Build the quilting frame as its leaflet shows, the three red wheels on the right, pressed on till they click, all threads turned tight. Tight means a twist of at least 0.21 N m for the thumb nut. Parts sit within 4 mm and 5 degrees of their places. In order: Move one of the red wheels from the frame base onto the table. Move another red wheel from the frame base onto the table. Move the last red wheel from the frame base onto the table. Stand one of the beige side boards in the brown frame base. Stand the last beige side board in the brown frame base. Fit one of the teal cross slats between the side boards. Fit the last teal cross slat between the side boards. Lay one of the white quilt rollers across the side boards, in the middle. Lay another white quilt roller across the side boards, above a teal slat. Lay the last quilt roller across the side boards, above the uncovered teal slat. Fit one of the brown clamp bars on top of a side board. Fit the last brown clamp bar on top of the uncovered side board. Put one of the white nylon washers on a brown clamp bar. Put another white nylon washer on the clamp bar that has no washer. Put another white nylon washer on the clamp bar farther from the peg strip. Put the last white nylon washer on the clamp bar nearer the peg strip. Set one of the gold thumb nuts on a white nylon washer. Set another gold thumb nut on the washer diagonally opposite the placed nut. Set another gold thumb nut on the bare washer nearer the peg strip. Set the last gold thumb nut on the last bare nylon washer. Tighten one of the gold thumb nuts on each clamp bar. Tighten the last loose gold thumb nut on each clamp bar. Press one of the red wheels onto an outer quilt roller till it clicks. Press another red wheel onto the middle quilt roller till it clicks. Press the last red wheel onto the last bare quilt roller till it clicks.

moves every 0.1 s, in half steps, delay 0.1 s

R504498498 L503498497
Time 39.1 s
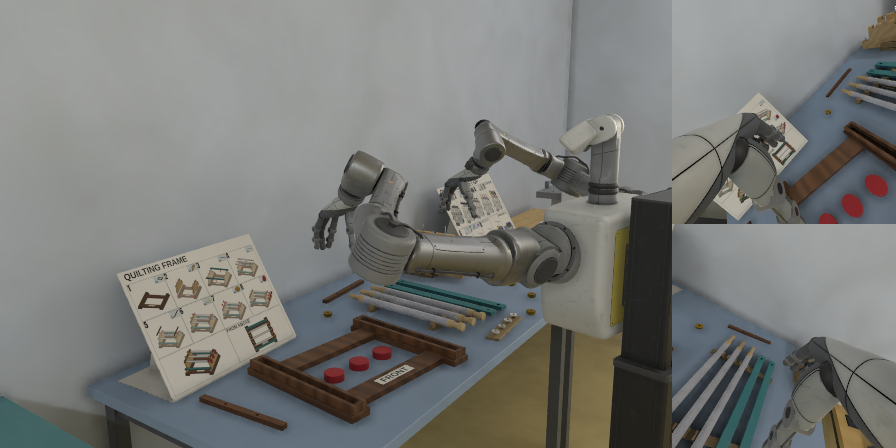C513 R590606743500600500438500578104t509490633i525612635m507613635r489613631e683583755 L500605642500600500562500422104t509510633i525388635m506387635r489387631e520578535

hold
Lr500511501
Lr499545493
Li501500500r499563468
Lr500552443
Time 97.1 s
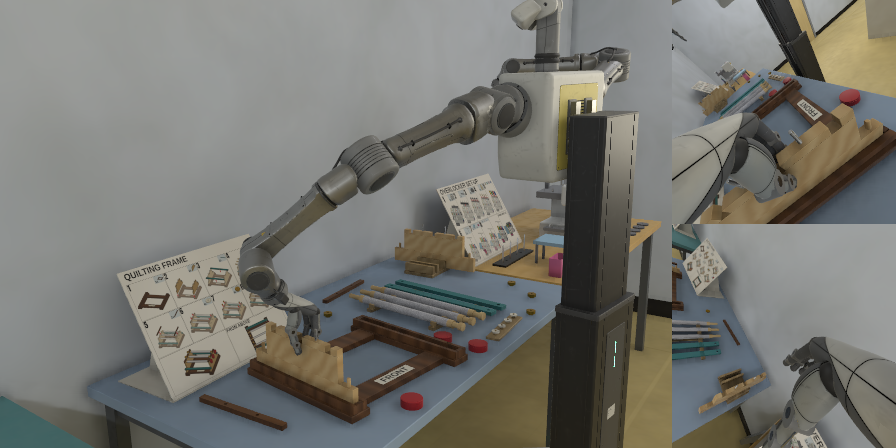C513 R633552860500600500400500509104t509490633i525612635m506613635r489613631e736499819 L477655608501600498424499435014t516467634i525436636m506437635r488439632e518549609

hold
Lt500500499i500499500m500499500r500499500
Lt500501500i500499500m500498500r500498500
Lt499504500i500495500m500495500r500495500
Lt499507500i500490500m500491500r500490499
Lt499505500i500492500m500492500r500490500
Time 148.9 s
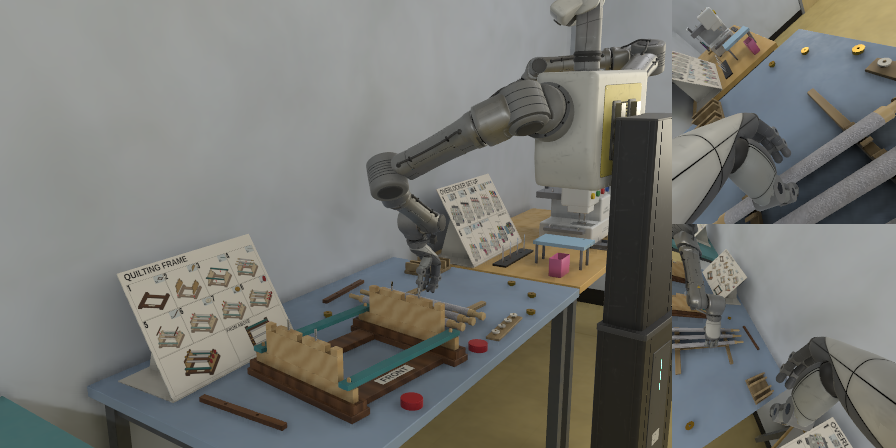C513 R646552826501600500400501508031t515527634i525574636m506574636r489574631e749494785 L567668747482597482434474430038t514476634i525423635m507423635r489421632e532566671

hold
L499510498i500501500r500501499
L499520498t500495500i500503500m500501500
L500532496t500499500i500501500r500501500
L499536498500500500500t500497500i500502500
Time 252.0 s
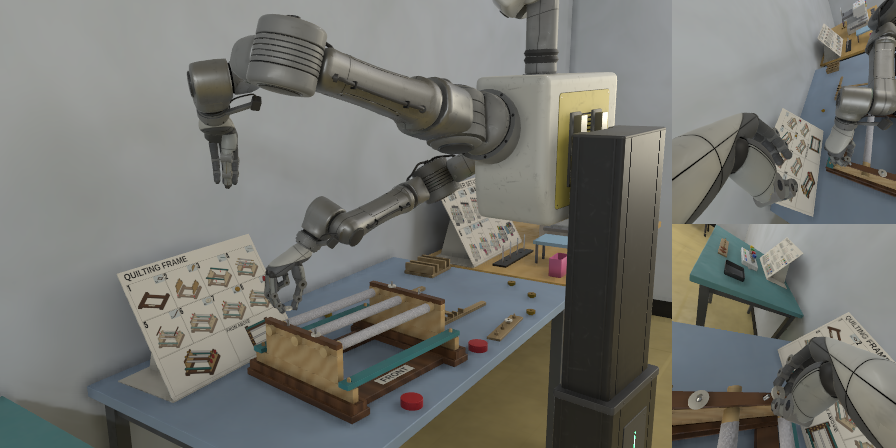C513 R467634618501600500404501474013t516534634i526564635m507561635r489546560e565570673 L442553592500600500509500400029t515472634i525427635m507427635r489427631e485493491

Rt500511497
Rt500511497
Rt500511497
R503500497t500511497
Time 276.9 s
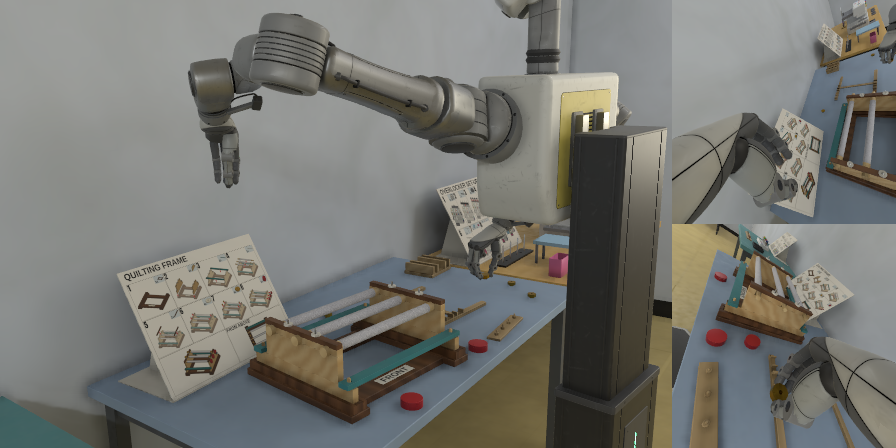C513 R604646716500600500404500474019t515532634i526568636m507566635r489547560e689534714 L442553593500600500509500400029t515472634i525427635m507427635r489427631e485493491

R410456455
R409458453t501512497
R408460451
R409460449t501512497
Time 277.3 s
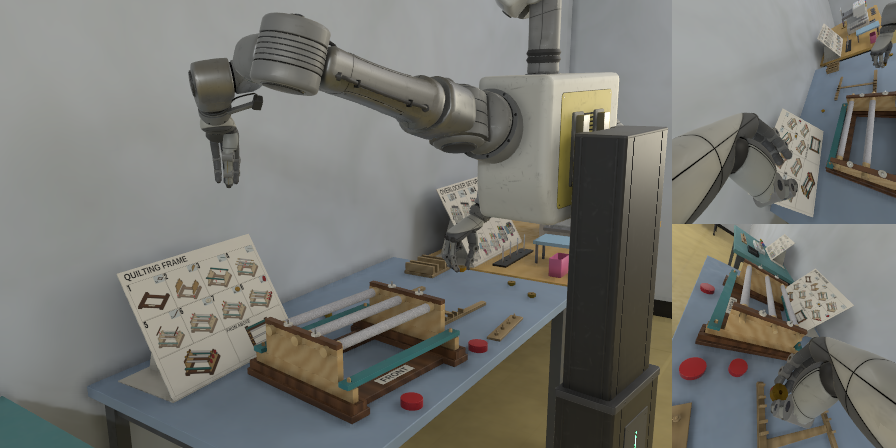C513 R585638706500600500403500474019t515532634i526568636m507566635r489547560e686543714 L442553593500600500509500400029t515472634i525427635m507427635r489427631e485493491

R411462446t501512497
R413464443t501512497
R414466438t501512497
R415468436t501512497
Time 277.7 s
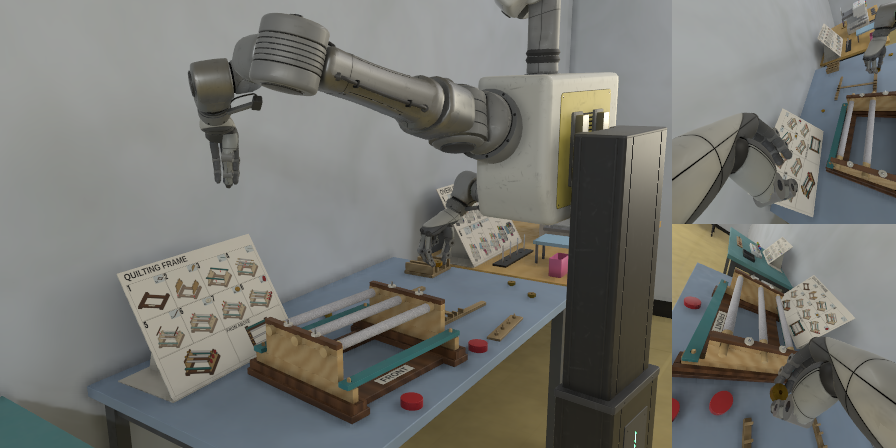C513 R568631696500600500403500474019t515532634i526568636m507566635r489547560e675555716 L442553593500600500509500400029t515472634i525427635m507427635r489427631e485493491

R415470436t501512497
R417472435t501512497
R417474431t501512497
R420476427t501512497
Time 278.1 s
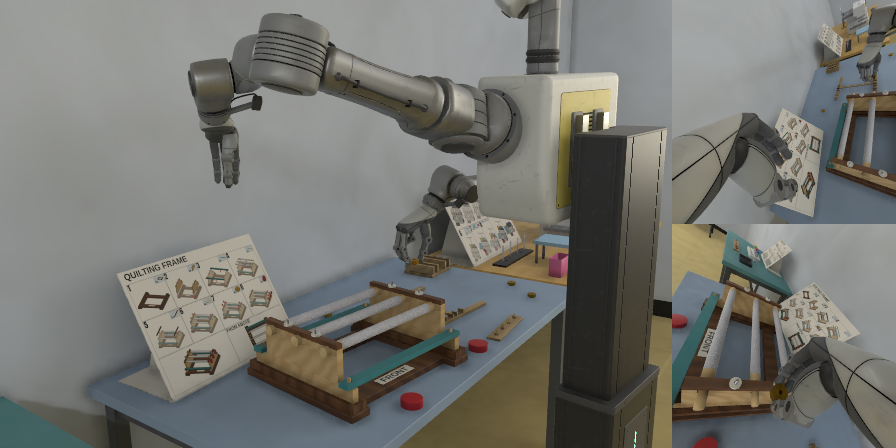C513 R548624681500600500403500474019t515532634i526568636m507566635r489547560e658566717 L442553593500600500509500400029t515472634i525427635m507427635r489427631e485493491

R422478426t501512497
R423480424t501512497
R425482423t501512497e391526478
R426486420t501512497e391522472
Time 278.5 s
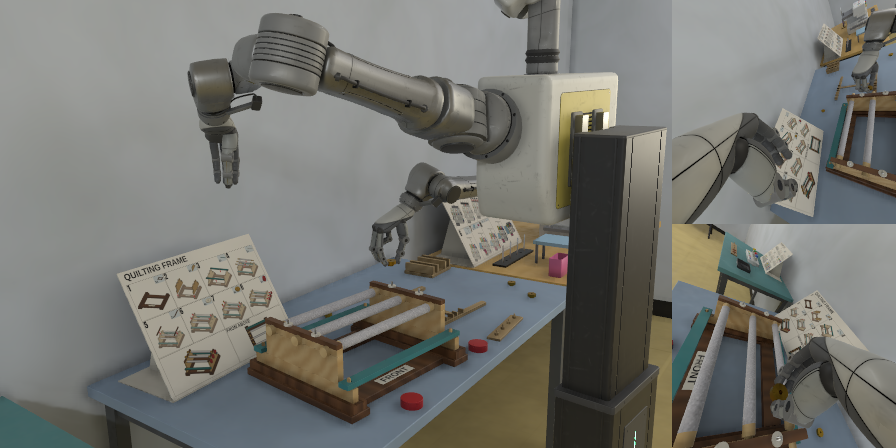C513 R533621668500600500403500474019t515532634i526568636m507566635r489547560e636575713 L442553593500600500509500400029t515472634i525427635m507427635r489427631e485493491

R428488421t501512497e396522463
R429490419t501512497
R431492416t501512497
R434496415t501512497
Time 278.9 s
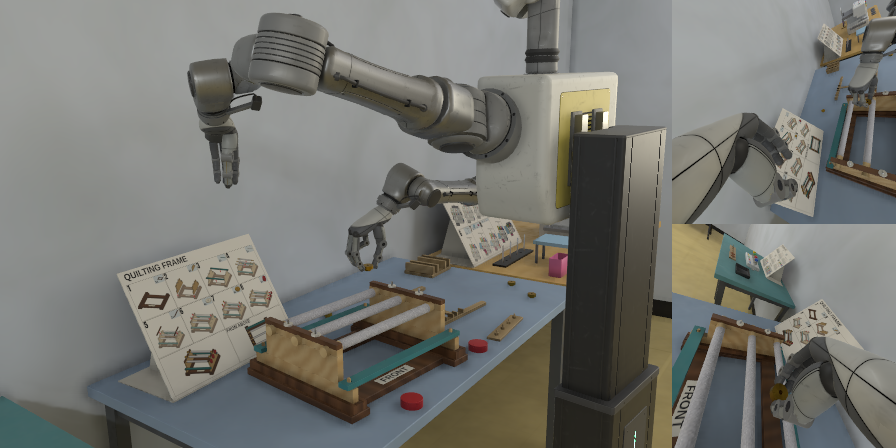C513 R515618649500600500403500474019t515532634i526568636m507566635r489547560e614580706 L442553593500600500509500400029t515472634i525427635m507427635r489427631e485493491

R435498412t501512497
R437502411t501512497
R437506411t501512497
R442512412t501512497
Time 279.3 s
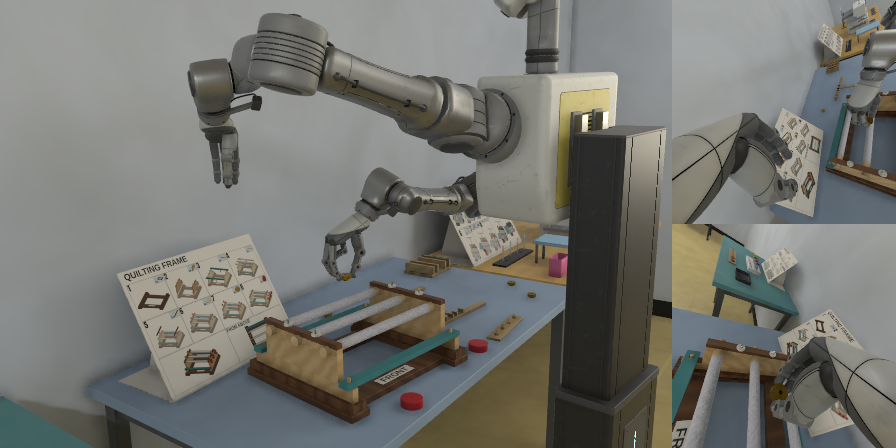C513 R501619630500600500403500474019t515532634i526568636m507566635r489547560e595584693 L442553592500600500509500400029t515472634i525427635m507427635r489427631e485493491

R443518411t501512497
R445522410t501512497e434502424
R452534416t501512497
R461546427t501512497
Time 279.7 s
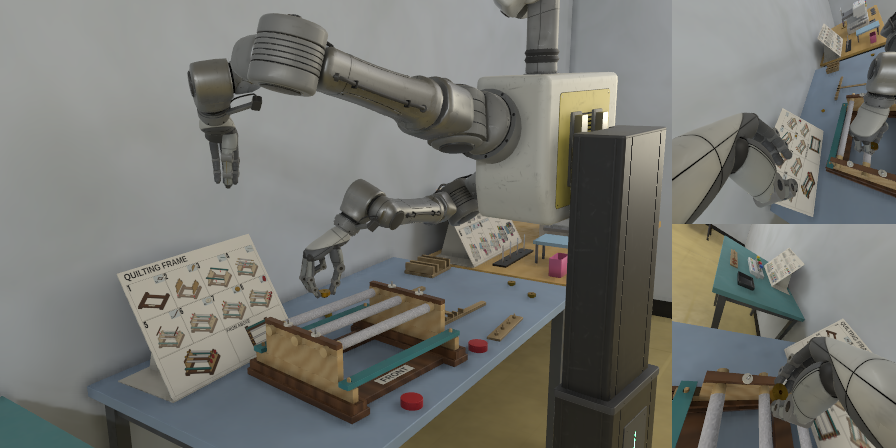C513 R490622614500600501403501474019t515532634i526568636m507566635r489547560e581585677 L442553592500600500509500400029t515472634i525427635m507427635r489427631e485493491

R475552450t501512497e470496458
R490548476t501512497e481490486
R499534498t501512497
R504518505t501512497
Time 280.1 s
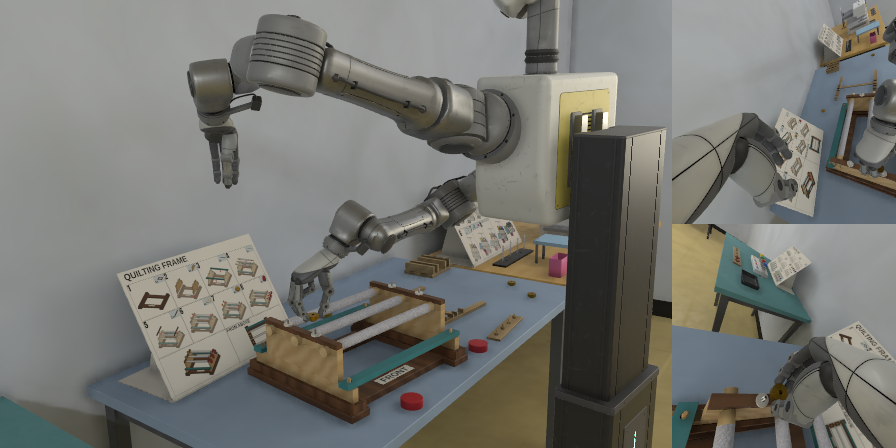C513 R483634602500600501403500474019t515532634i526568636m507566635r489547560e574585668 L442553592500600500509500400029t515472634i525427635m507427635r489427631e485493491

R506504504498500501500t500512497
Rt500512497m500497499
Rt500512497
Rt500512497
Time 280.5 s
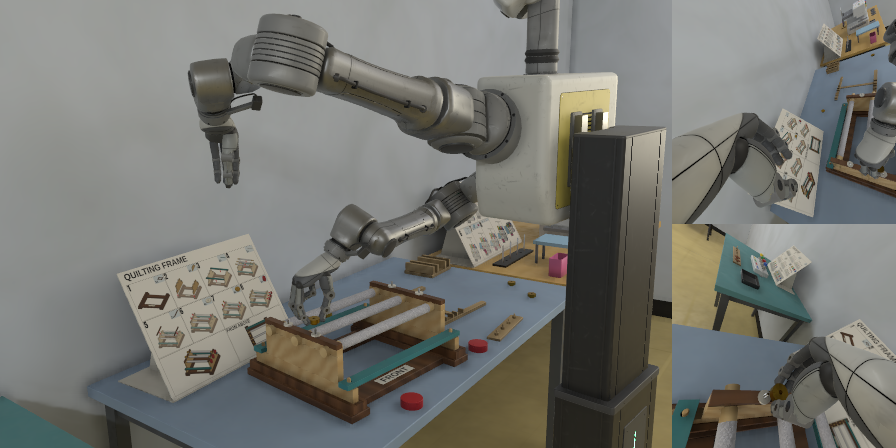C513 R483635602500600500403500474019t515532634i526568636m507566635r489547560e575586668 L442553593500600500509500400029t515472634i525427635m507427635r489427631e485493491

Rt500512497
R503498503t500512497
R505498502t500512497
Rt500512497
Rt500512497
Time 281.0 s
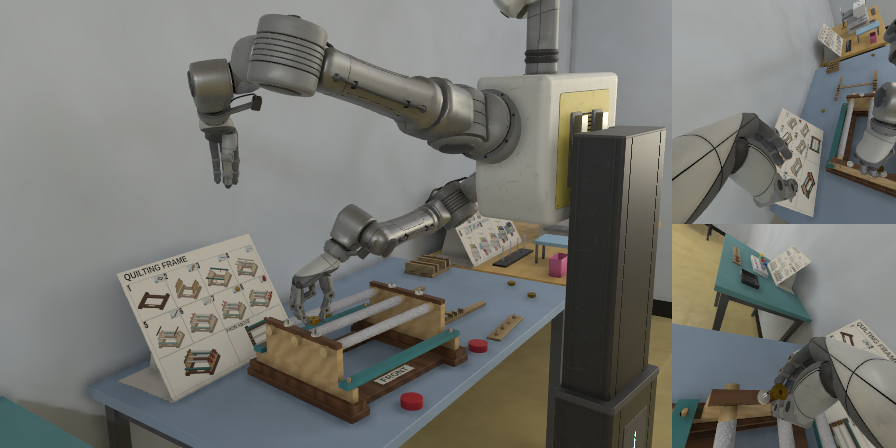C513 R483635603500600500403500474019t515532634i526568636m507566635r489547560e575586668 L442553592500600500509500400029t515472634i525427635m507427635r489427631e485493491

Rt500512497
R504498498t500512497
R504500490t500512497e491492495
R508504482t500512497e484488494
R506504484t500512497e486486497
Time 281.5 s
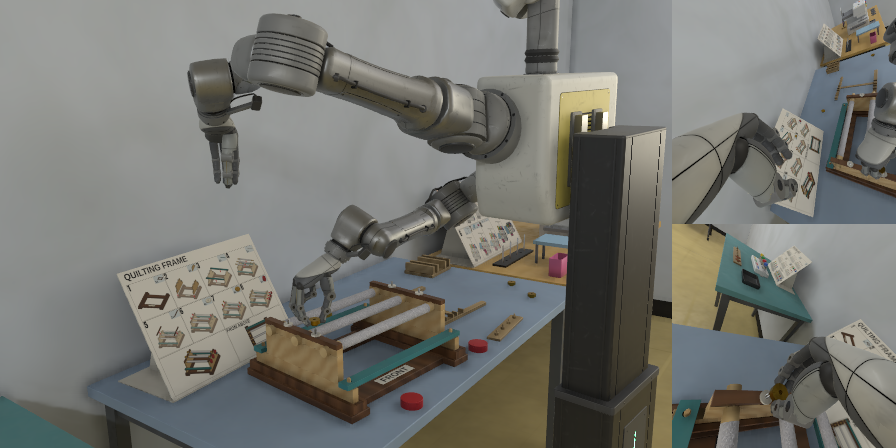C513 R484635601500600500403500474019t515532634i526568636m507566635r489547560e575585668 L442553593500600500509500400029t515472634i525427635m507427635r489427631e485493491

R506506493t500512497e487488501
R503510501t500512497
R503516503499500498500t500512497
R504510500t500512497
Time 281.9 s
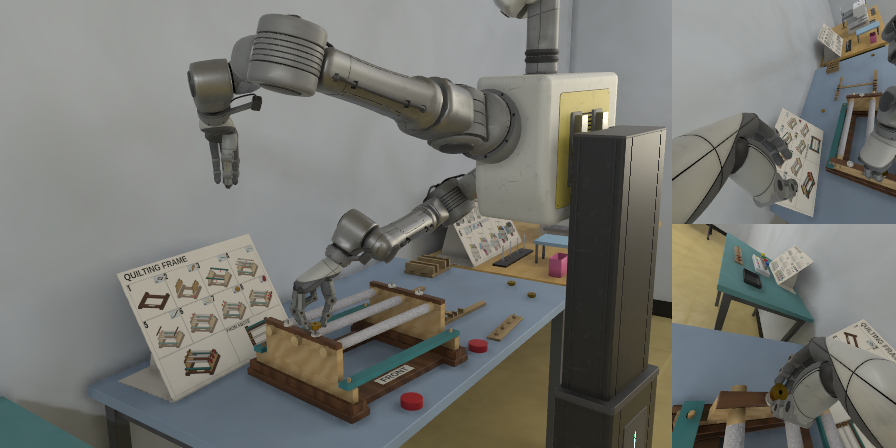C513 R484638600500600500403500474019t515532634i526568636m507566635r489547560e573584669 L442553592500600500509500400029t515472634i525427635m507427635r489427631e485493491

Rt500512497
Rt500512497
Rt500512497
Rt500512497
Rt500512497
Rt500512497m499497499
R504496498t500512497
Rt500512497
Rt500512497
Rt500512497
Rt500512497
Rt500506499i500496499m500499500
Rt500501500i500499500m500499500
Rt500499500i500501500m500501500
hold
Rt500499500i500501500m500501500
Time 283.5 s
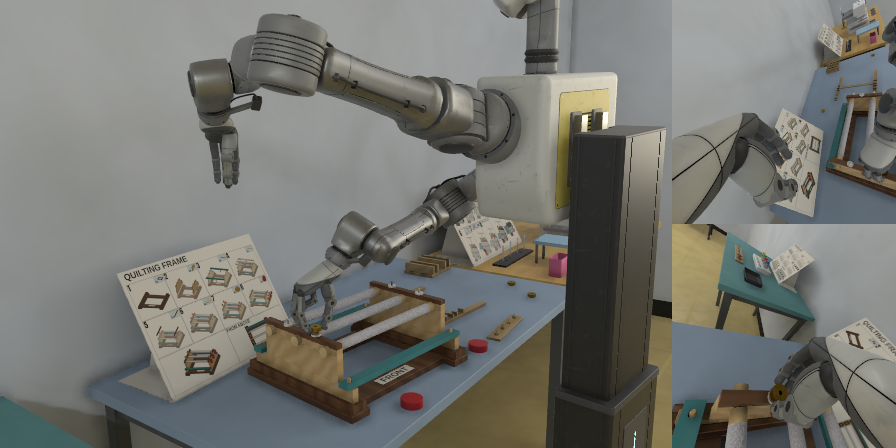C513 R484639600501600500403500474023t515530635i526569636m506567636r489547560e574584668 L442553593500600500509500400029t515472634i525427635m507427635r489427631e485493491

Ri500501500m500502500
Rt499496500i500505500m500505500
Rt499495500i500506500m500508500r500498505
Rr500497507
R503496501t500499500r500497507
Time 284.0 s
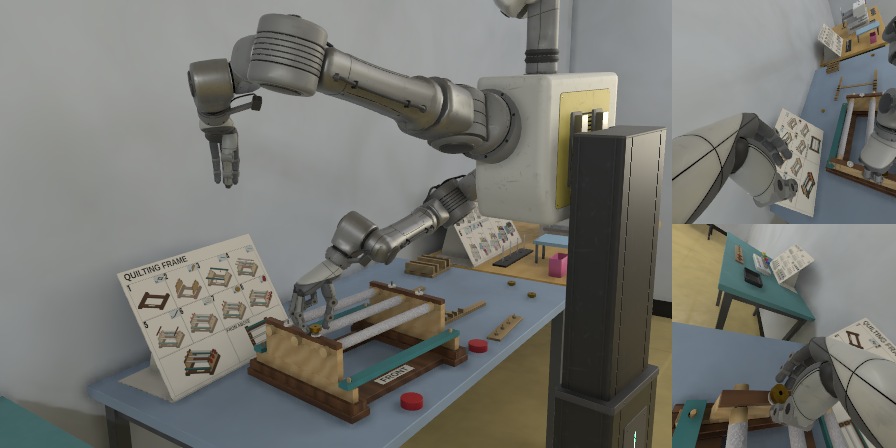C513 R484639600501600500403501474033t514526635i526575636m506574636r489545563e573584668 L442553592500600500509500400029t515472634i525427635m507427635r489427631e485493491

R503480501r500499505
R503462503m501500500r500500504
R513450521
R522446543
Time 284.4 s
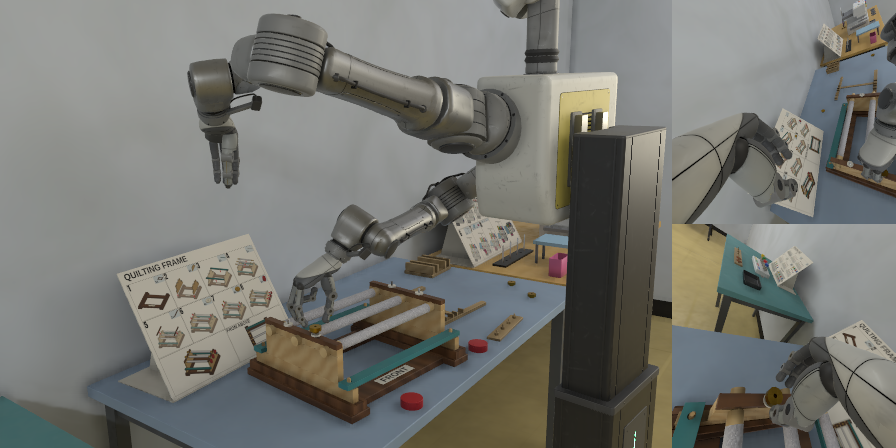C513 R484634600500600500403500474034t514525635i526576636m507576636r489544570e573583669 L442553592500600500509500400029t515472634i525427635m507427635r489427631e485493491

R532450571
R542460591e536474580
R547468602e549472586
R547472604e555474581
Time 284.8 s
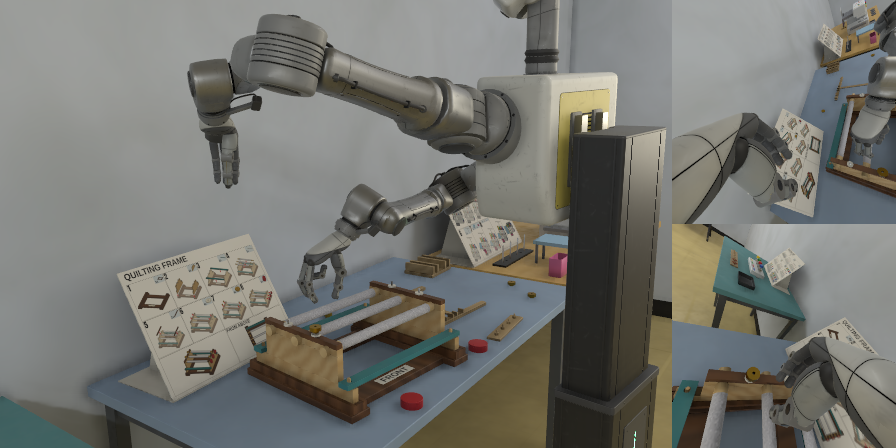C513 R491624616500600500403500474034t514525635i526576636m507576636r489544571e578579683 L442553593500600500509500400029t515472634i525427635m507427635r489427631e485493491

R549478601502502499500e559476575
R551480602502506499500e564476571
R553482601499508498500
R554484603499508498500
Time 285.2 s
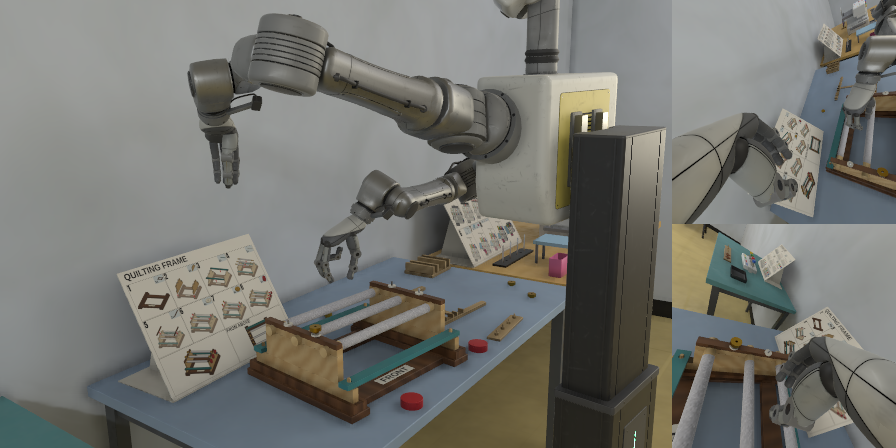C513 R500620637500600500403500477034t514525635i526576636m507576636r489544571e592574699 L442553593500600500509500400029t515472634i525427635m507427635r489427631e485493491

R555488605499508498500
R556488603499506498500
R555488601502506499500
R557490600502508499500e579462545
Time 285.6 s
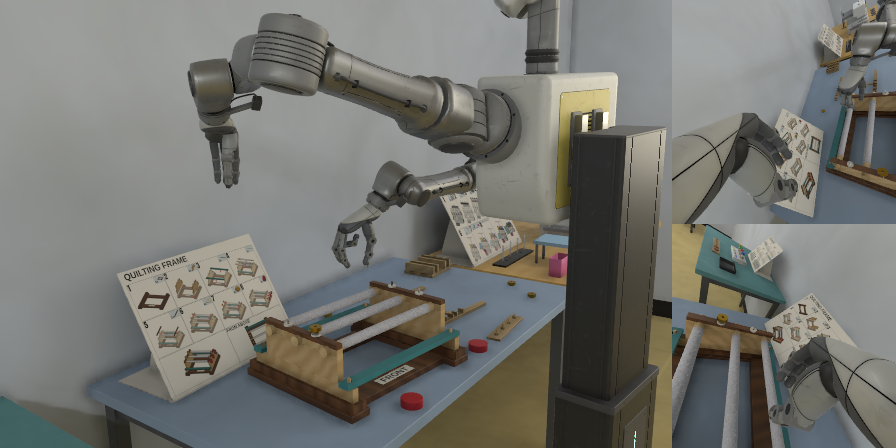C513 R511617659500600500402500482034t514525635i526576636m507576636r489544571e609569711 L442553593500600500509500400029t515472634i525427635m507427635r489427631e485493491

R560492598500508500500
R562494598499508498500
R564494597499508498500
R566494596500508500500
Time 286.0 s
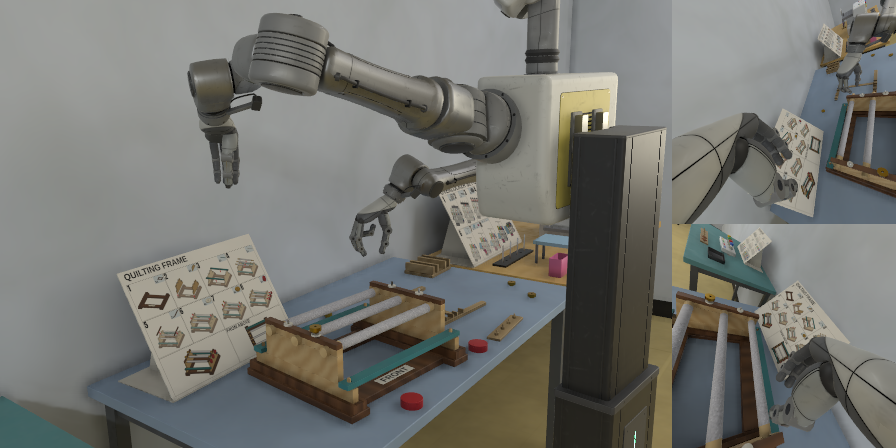C513 R523616679500600500401500487034t514525635i526576636m507576636r489544571e627562720 L442553593500600500509500400029t515472634i525427635m507427635r489427631e485493491

R569498593500508500500
R571500592500508500500
R572502589502506499500e576452510
R575506588502506499500e572448507
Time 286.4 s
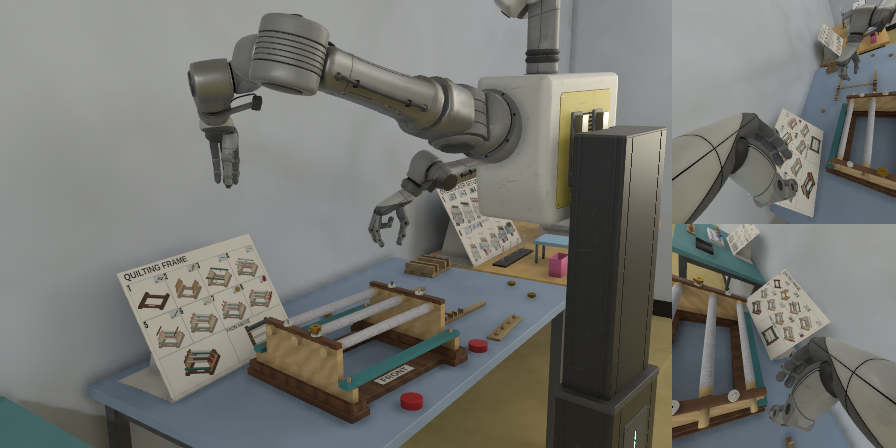C513 R535616697500600500400500492034t514525635i526576636m507576636r489544571e645554723 L442553593500600500509500400029t515472634i525427635m507427635r489427631e485493491

R577506585500508500500e570452501
R580510584499508498500e566460497
R583510580500508500500e564460493
R585514575500508500500
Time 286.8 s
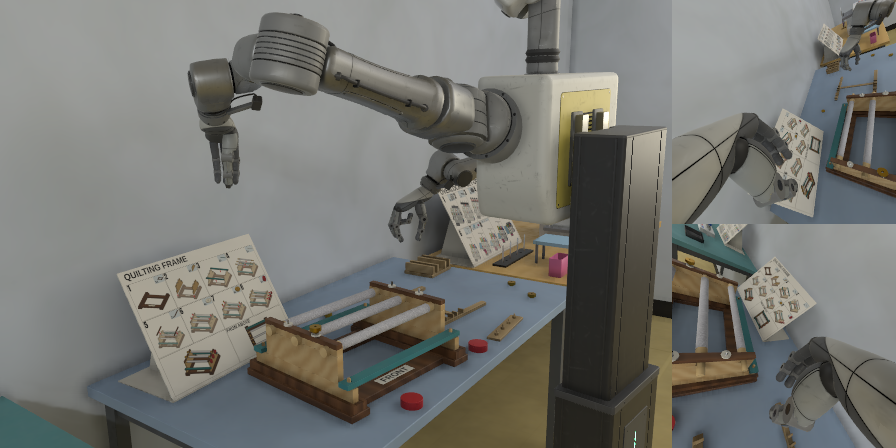C513 R550617715500600500400500497034t514525635i526576636m507576636r489544571e661544724 L442553593500600500509500400029t515472634i525427635m507427635r489427631e485493491

R588516572500508500500
R590520571500508500500
R590522566500508500500
R593524561500508500500
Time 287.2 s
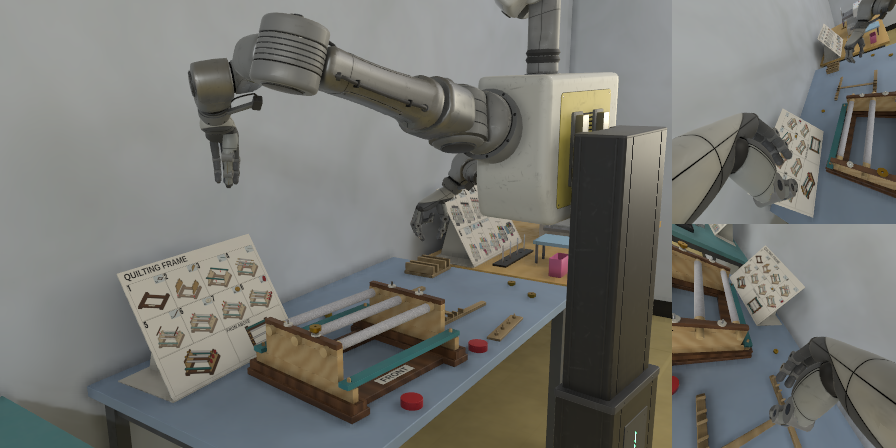C513 R570622733500600500400500504034t514525635i526576636m507576636r489544571e674536721 L442553593500600500509500400029t515472634i525427635m507427635r489427631e485493491

R595526558502506499500
R597530555501506497500
R597532551499508498500
R597534546500508500500
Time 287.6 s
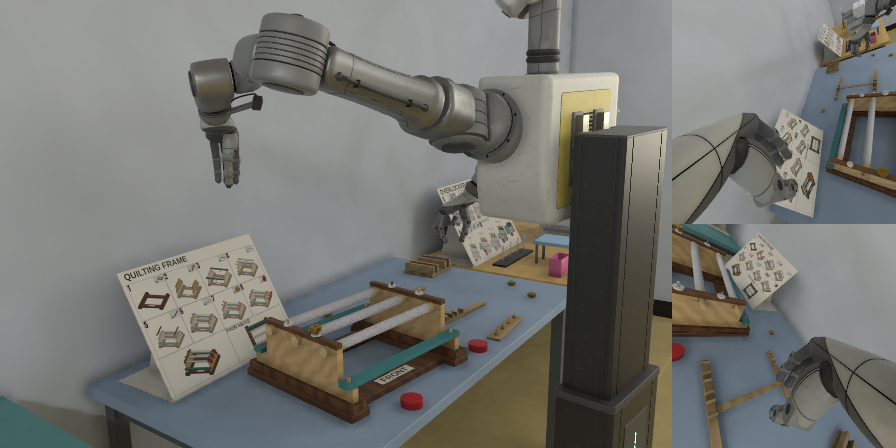C513 R590628745500600500400500508034t514525635i526576636m507576636r489544571e683529718 L442553593500600500509500400029t515472634i525427635m507427635r489427631e485493491

R597538542502508499500
R599540539502508499500
R599542535499508498500
R601544534499506498500
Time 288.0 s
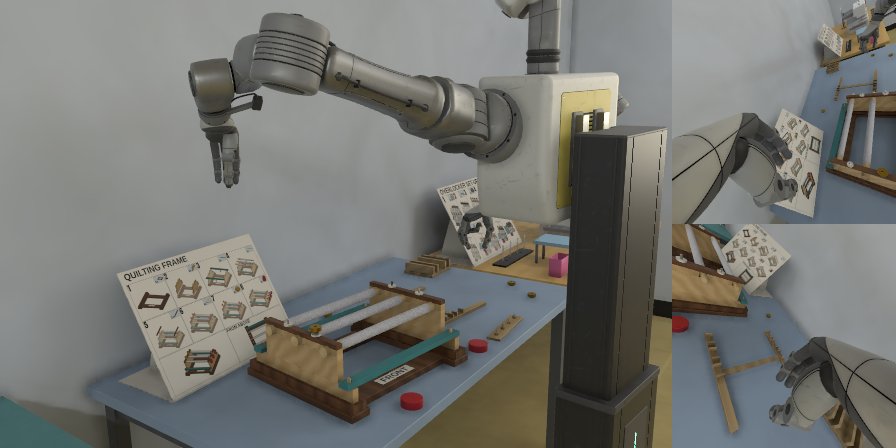C513 R610636754500600500401500514034t514525635i526576636m507576636r489544571e688526715 L442553593500600500509500400029t515472634i525427635m507427635r489427631e485493491

R599548530500506500500
R600550526500506500500
R599554524499508498500
R596556523499508498500e516550480
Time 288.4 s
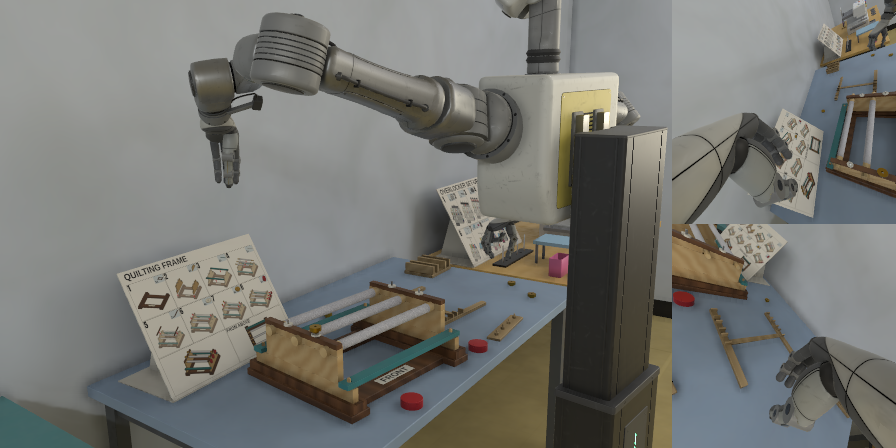C513 R631646761500600500402500519034t514525635i526576636m507576636r489544571e694533711 L443553593500600500509500400029t515472634i525427635m507427635r489427631e485493491

R592562518502508499500e513558479
R589566515502506499500e510568476
R581574512500504500500e496578480
R567576511500504500500
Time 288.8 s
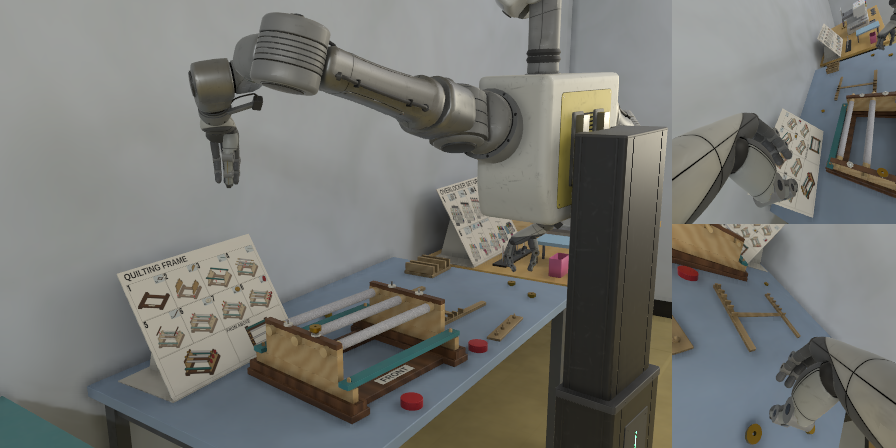C513 R650660765500600500403500524034t514525635i526576636m507576636r489544571e698546706 L443553593500600500509500400029t515472634i525427635m507427635r489427631e485493491

R541568505
R517554499
R503528497
R499508498
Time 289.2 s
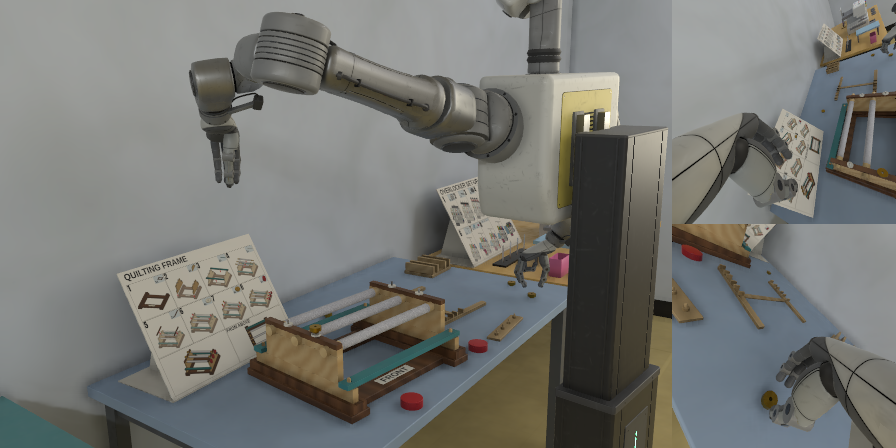C513 R657674766499600499403500526034t514525635i526576636m507576636r489544571e694561703 L443553593500600500509500400029t515472634i525427635m507427635r489427631e485493491

R501498497
hold
hold
hold
